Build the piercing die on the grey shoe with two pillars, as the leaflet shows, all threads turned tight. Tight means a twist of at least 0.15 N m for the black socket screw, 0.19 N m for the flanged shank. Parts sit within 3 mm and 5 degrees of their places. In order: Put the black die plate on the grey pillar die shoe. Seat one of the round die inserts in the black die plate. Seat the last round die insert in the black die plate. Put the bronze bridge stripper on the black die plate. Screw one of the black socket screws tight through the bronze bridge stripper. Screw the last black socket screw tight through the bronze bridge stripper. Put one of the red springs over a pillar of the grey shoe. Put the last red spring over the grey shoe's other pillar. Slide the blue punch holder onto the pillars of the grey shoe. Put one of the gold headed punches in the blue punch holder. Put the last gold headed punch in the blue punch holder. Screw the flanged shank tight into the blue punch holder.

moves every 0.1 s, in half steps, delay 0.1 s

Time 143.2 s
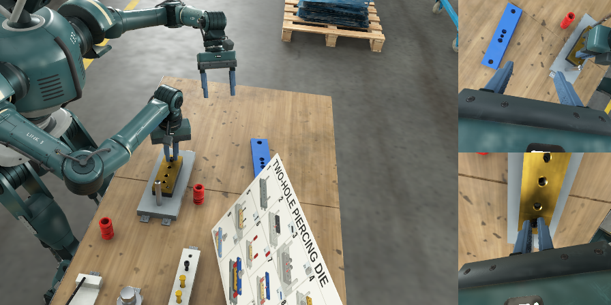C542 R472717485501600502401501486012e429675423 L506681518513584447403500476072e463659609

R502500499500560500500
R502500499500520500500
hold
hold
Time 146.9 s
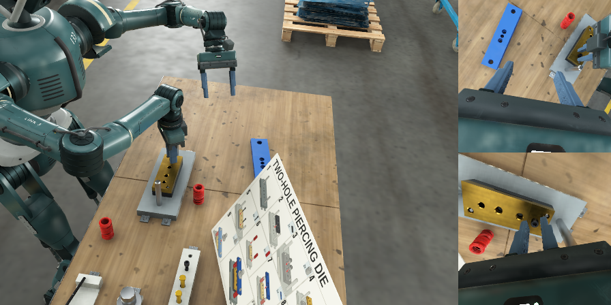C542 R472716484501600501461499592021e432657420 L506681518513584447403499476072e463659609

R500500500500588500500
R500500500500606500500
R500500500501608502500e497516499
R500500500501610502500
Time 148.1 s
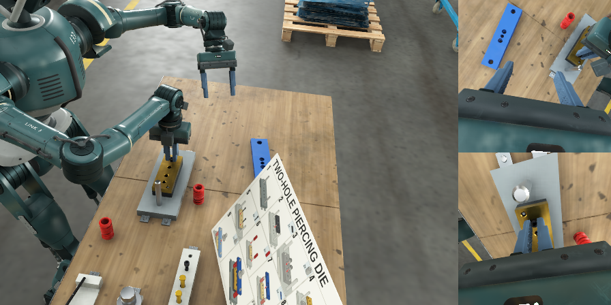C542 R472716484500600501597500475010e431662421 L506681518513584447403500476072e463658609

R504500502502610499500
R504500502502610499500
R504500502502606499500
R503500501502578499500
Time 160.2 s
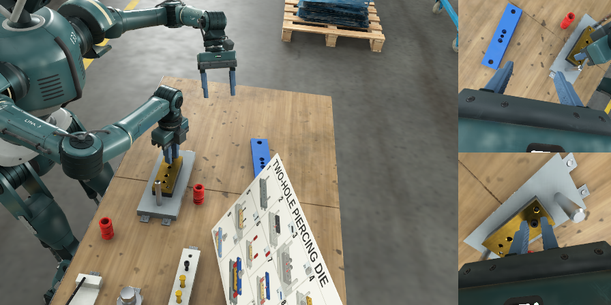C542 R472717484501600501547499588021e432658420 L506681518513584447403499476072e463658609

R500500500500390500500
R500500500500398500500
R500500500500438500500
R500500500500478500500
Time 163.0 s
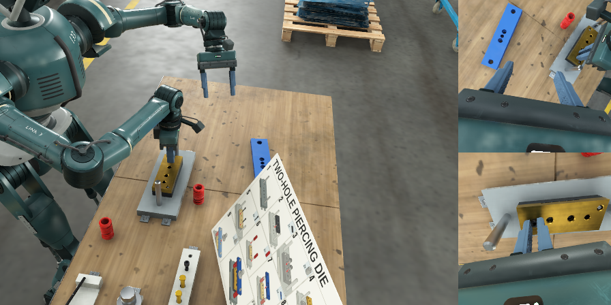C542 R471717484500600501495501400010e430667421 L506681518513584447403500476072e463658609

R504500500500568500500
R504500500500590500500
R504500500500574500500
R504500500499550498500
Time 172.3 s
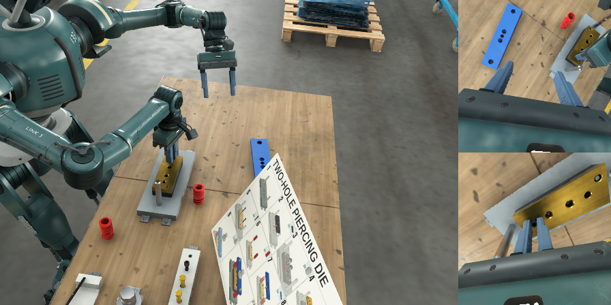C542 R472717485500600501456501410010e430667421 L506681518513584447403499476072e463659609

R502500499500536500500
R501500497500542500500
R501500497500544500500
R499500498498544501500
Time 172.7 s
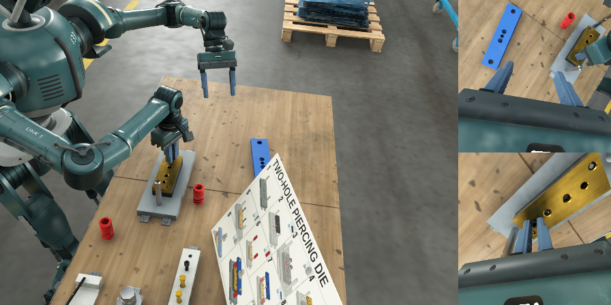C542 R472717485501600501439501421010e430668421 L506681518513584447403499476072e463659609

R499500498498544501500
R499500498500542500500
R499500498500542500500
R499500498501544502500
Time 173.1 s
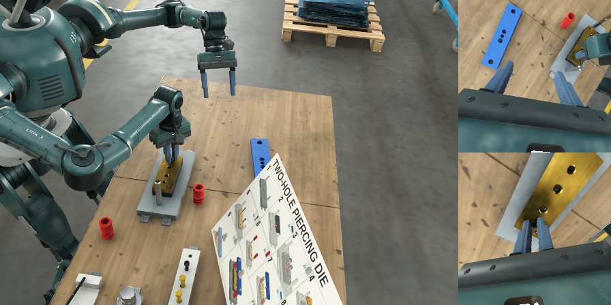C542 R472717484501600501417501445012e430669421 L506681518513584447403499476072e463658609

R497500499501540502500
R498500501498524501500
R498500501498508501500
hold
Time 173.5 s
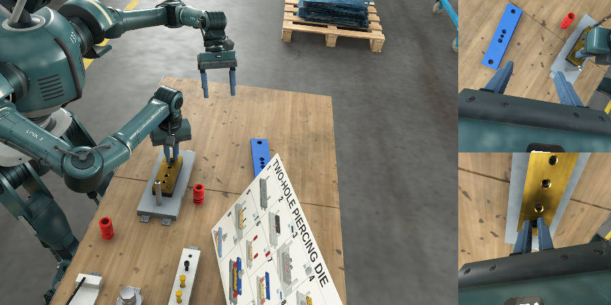C542 R472717484501600501405501469012e430670422 L506681518513584447403499476072e463658609

hold
R500500500500500500514
hold
hold
R500496500
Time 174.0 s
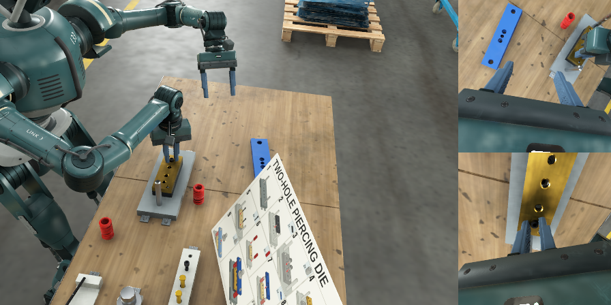C542 R472717484501600500405501470020e430670422 L506681518513584447403499476072e463659609

R501478497500496500500
R502458487500490500500
R509452456500474500500
R516456424500456500500
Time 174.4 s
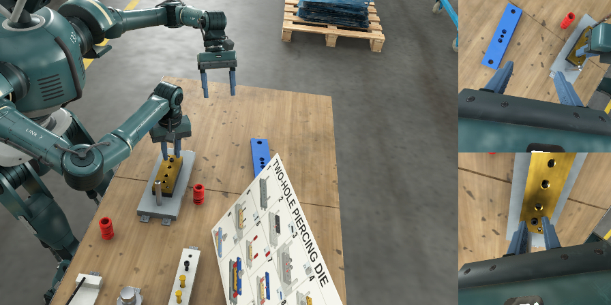C542 R472713483501600500406501466026e430668421 L506681518513584447403499476072e463658609

R521466403500440500500
R522474393500428500500
R520484394500422500500
R519490400500420500500
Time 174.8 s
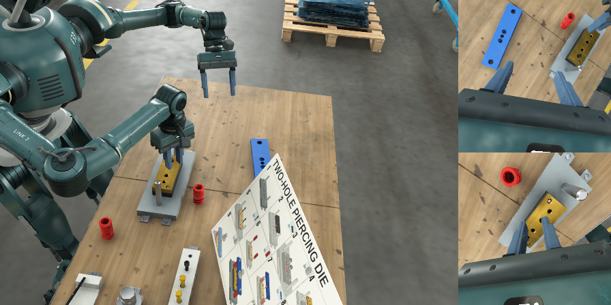C542 R476704463501600501429501430026e425661409 L506681518513584447403499476072e463659609

R518492402500420500500
R519494404499420498500
R520498406499420498500
R519500404497420499500
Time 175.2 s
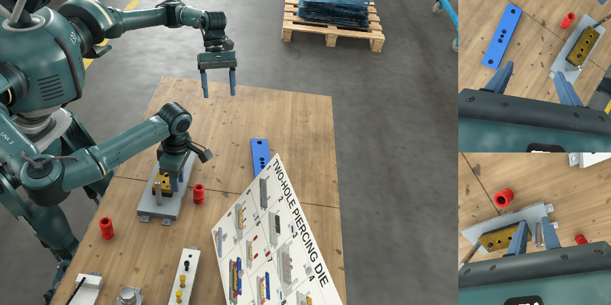C542 R480702441501600501481501402026e418658400 L506681518513584447403499476072e463659609

R520500401498420501500
R520502399500422500500
R522506393500424500500
R521510391499428498500
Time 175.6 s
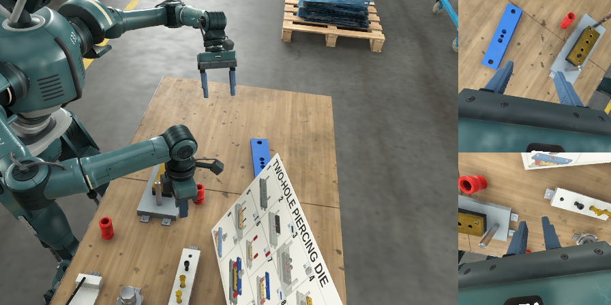C542 R485702419500600501540501409026e414656395 L506681518513584447403499476072e463658609

R519514404499442498500
R515518425500460500500
R510524457500476500500
R503528482499490498500
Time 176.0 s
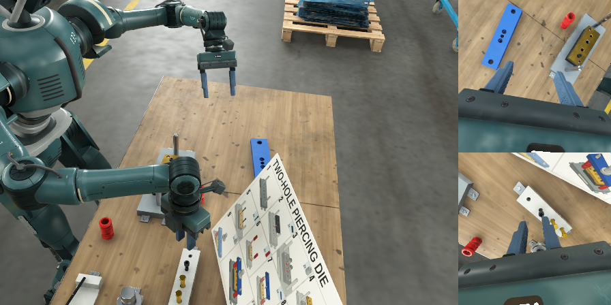C542 R489705398501600501575500434026e414655395 L506681518513584447403500476072e463658609

R501518497
hold
R500500500
hold
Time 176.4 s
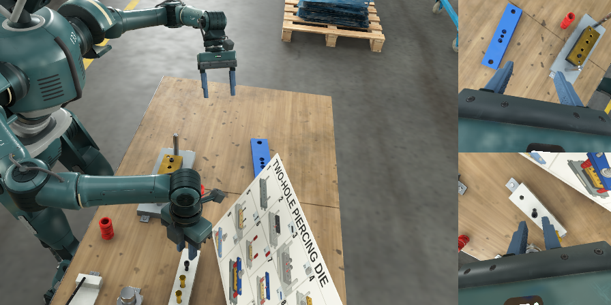C542 R489709396501600501578500437026e414657395 L506681518513584447403500476072e463658609

R500502500
R500516500499498503500
R497532499
R497540499
R499538498
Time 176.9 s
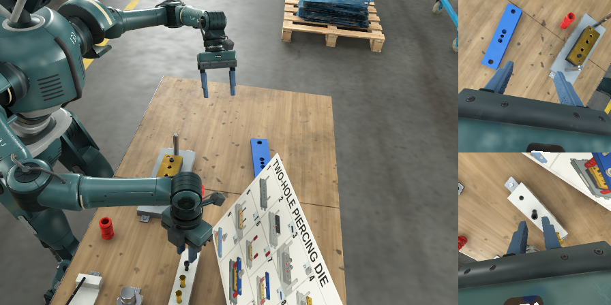C542 R489713396500600500578500438026e414658396 L506681518513584447403499476072e463659609

R500532500
R500522500
R500510500
hold
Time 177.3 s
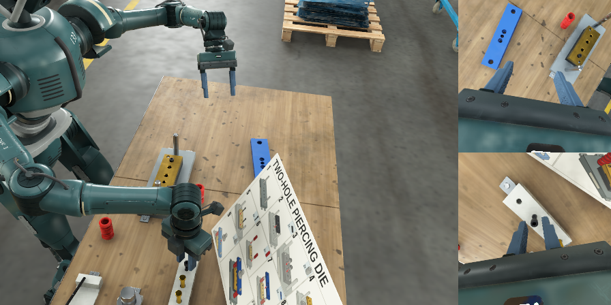C542 R489720396500600500578500438026e414661396 L506681518513584447403499476072e463659609

hold
R500500500498500501474
hold
R500500500500500500500
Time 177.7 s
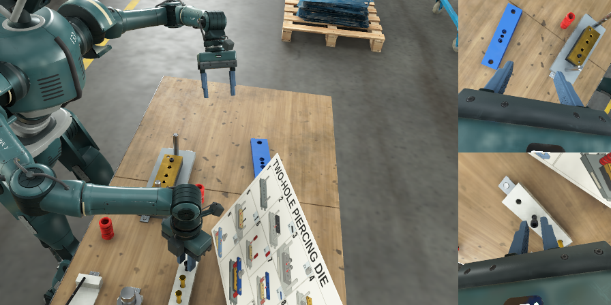C542 R489720396500600500578500438017e414661397 L506681518513584447403499476072e463659609

hold
hold
hold
R500480500
R502458503500498500500
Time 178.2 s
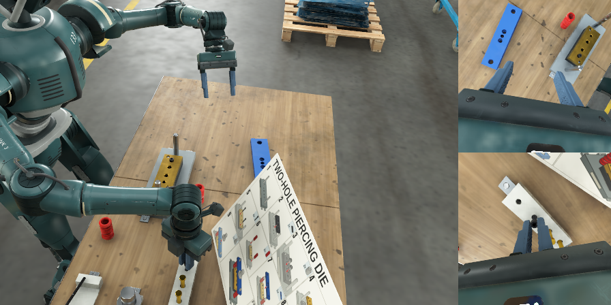C542 R489720396500600500578500438011e414661397 L506681518513584447403499476072e463659609

R517448522500482500500
R530448545500464500500
R525448573500444500500
R510452594500428500500
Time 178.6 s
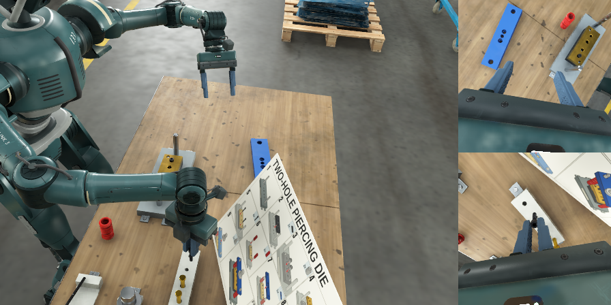C542 R493710401500600500586500450011e417657399 L506681518513584447403499476072e463658609

R496462601500418500500
R486472597500416500500
R483480591503418501500
R479486588503418501500
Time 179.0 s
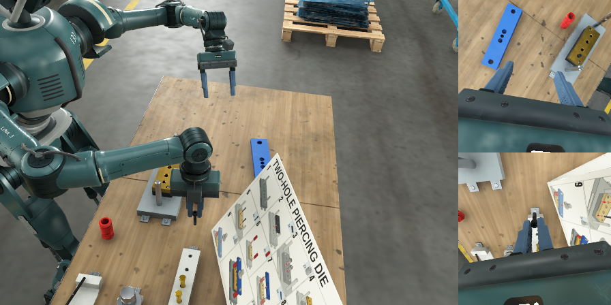C542 R492701422501600499600499507011e420653401 L506681518513584447403499476072e463659609

R474490588500418500500
R469492587500418500500
R462496591501418502500
R455504590501420502500
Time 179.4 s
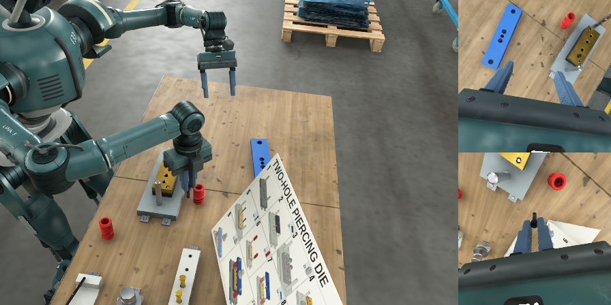C542 R486699442501600499576499565011e422652403 L506681518513584447403499476072e463659609

R442516588503422501500
R433526577503432501500
R445534545500454500500
R461534516500472500500
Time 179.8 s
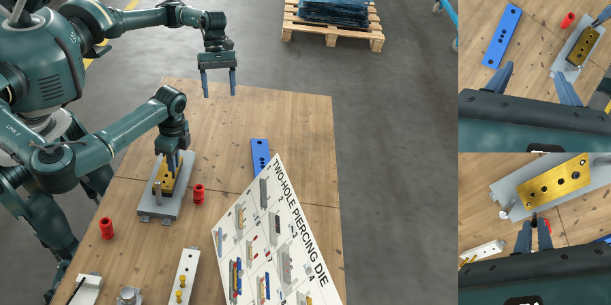C542 R474702460501600500528499596011e423655405 L506681518513584447403499476072e463659609

R480520502501488502500
R493506499
hold
hold
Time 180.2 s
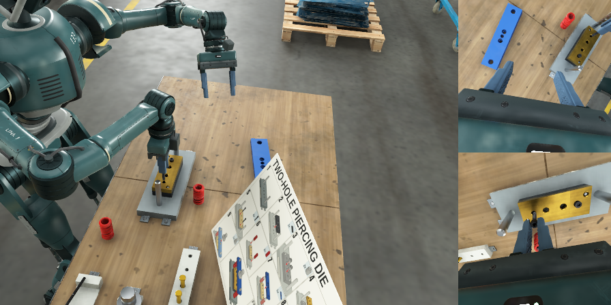C542 R469707463501600500515500599011e422657404 L506681518513584447403499476072e463658609

R502500499
R502504499
R501508497
R501510497
R501510497
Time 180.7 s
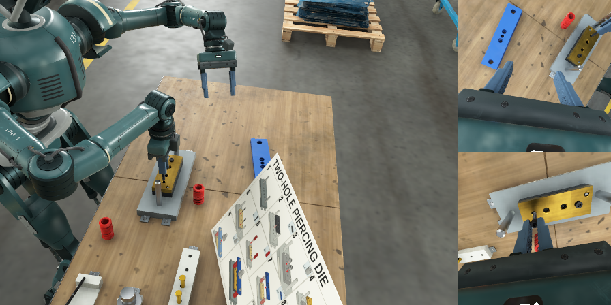C542 R469707462500600500515500599011e421658404 L506681518513584447403499476072e463659609

R500510500499500498500
R500512500
R500510500
R500510500
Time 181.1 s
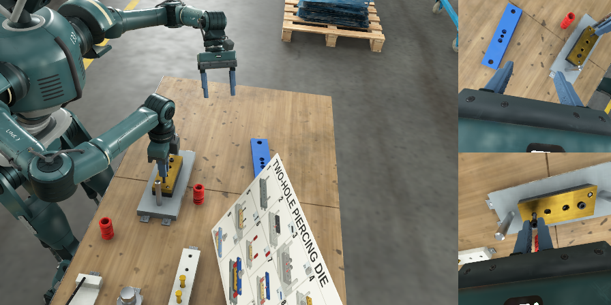C542 R469710462501600500515500599011e421659404 L506681518513584447403499476072e463658609

R500510500
R500510500
R500510500
R500510500
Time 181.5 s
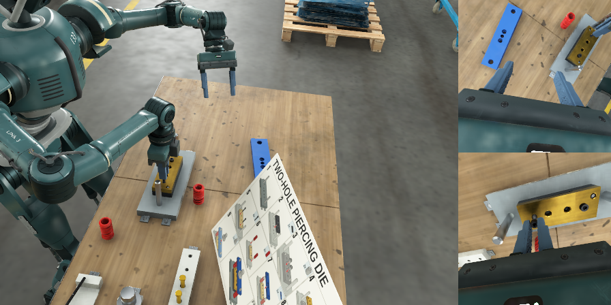C542 R469712462501600500515500599011e421660404 L506681518513584447403499476072e463658609

R500510500
R500510500
R500510500
R500510500
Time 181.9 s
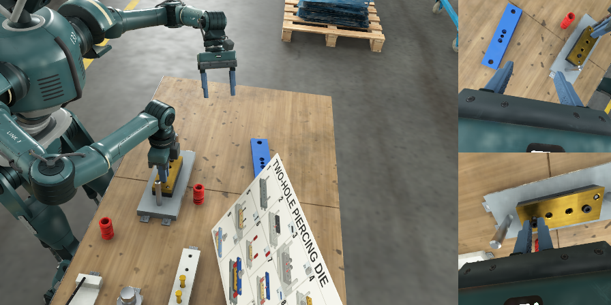C542 R469714462501600500515500599011e421661404 L506681518513584447403499476072e463659609

R501510502
R501510502
R500510500
R500500500
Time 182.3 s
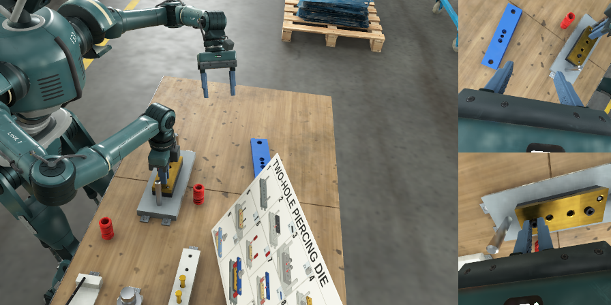C542 R469716462501600500515500599011e421662404 L506681518513584447403500476072e463658609

hold
hold
hold
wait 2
R500500500502546499500
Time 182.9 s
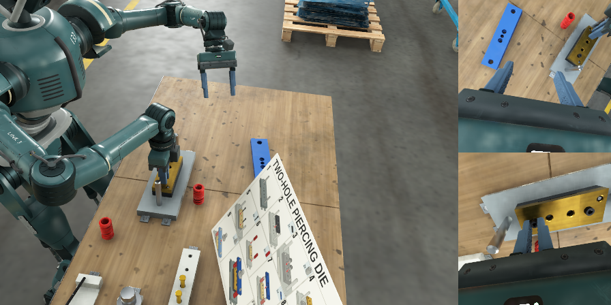C542 R469716462501600500515500599011e421662404 L506681518513584447403499476072e463659609

R500500500503592501500
R501500502503608501500
R501500502502608499500
R501500502502610499500
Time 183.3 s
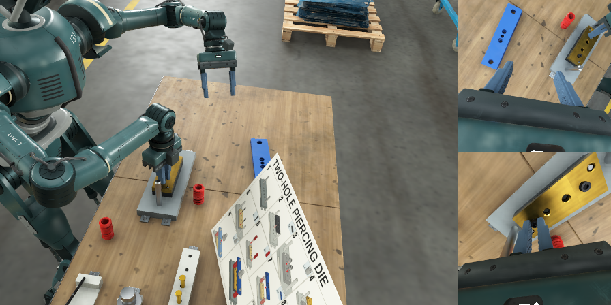C542 R469716462501600500565499576011e421663404 L506681518513584447403499476072e463658609

R501500502502608499500
R501500502502608499500
R504500502502608499500
R504500502502610499500
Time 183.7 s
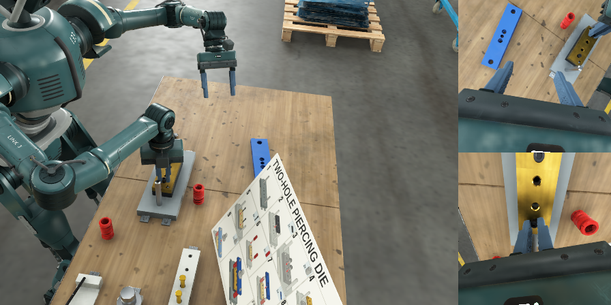C542 R469716462501600500600499504011e420666404 L506681518513584447403500476072e463658609

R504500502502610499500
R504500502502608499500
R505500501502604499500
R505500501502580499500
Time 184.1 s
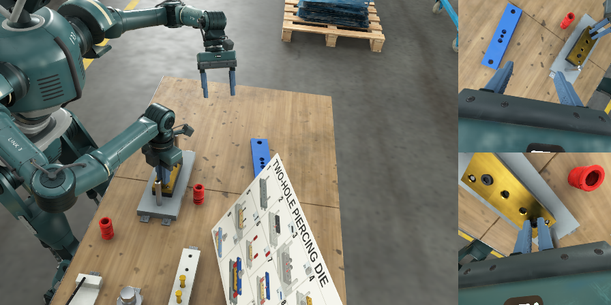C542 R468717462500600500570500429011e420669405 L506681518513584447403500476072e463658609

R505500501501552497500
R505500501501538497500
R507500501501536497500
R507500501501536497500
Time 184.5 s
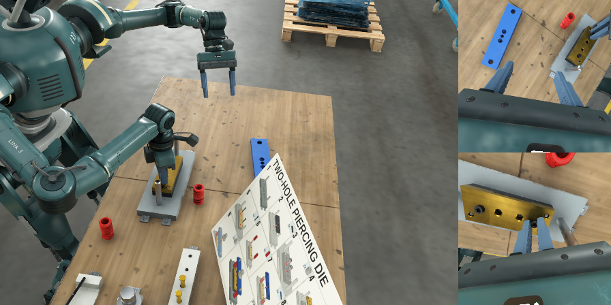C542 R468717462500600500530500405011e419671405 L506681518513584447403500476072e463658609

R507500501501536497500
R507500501501536497500
R507500501501536497500
R507500501501536497500
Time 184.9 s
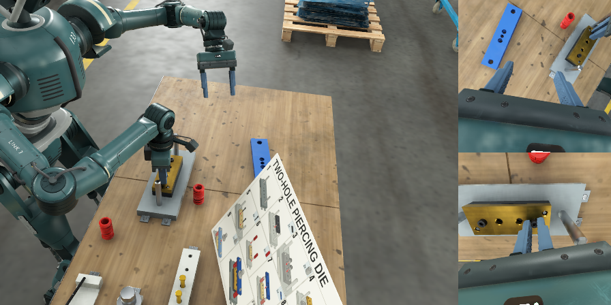C542 R468717462500600500503500400011e419672406 L506681518513584447403500476072e463658609

R506500499501536497500
R506500499501536497500
R506500499502542499500
R506500499502566499500
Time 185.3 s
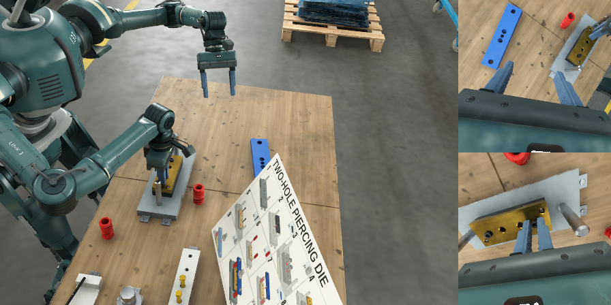C542 R468717462501600500475501403011e419673406 L506681518513584447403500476072e463659609

R506500499499594498500e498506501
R506500499499608498500e502496499
R506500499499608498500
R505500497500610500500
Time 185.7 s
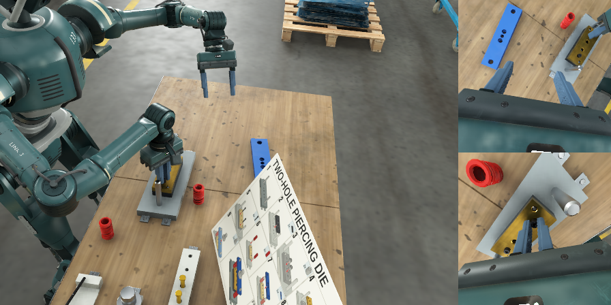C542 R468717462500600501422501437011e419674406 L506681518513584447403500476072e463659609

R505500497502608499500
R505500497499610498500
R503500498500602500500
R503500498500562500500
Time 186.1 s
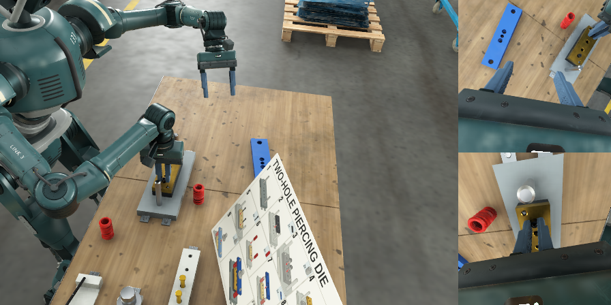C542 R469717462501600501401501516011e418678408 L506681518513584447403500476072e463659609

R503500498499522498500
hold
hold
R503500498499452498510
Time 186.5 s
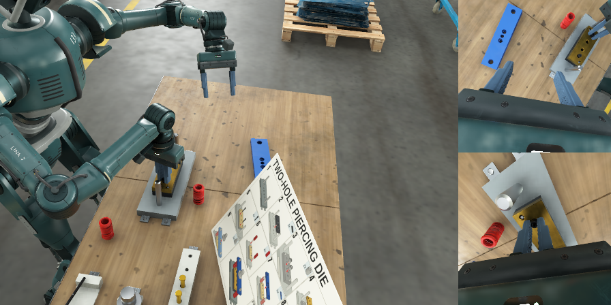C542 R469717462501600501410500543011e418680409 L506681518513584447403500476072e463659609

R503500498499406498500
R502500496497390499500
R499500498497390499500
R500498500500390500500
